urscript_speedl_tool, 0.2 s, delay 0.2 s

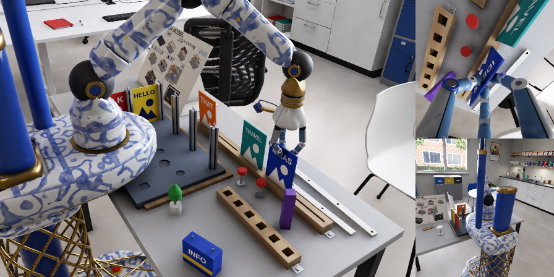R 227 591 869, 0 100 0, 84 0 54, 16, tips 0 -15 146, 15 9 146, -14 8 147. Base. Camera 735, 1 54 84, 100 -2 0

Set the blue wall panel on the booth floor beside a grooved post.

speedl(in_tool([-0.001, 0.002, 0.001, 0.00, 0.00, 0.00]), a=5)
rq_move(246)
set_thumb([0.000, 0.008, 0.000])
set_index([-0.009, -0.005, 0.000])
set_middle([0.000, 0.004, 0.001])
set_base([0.000, 0.000, 0.00])
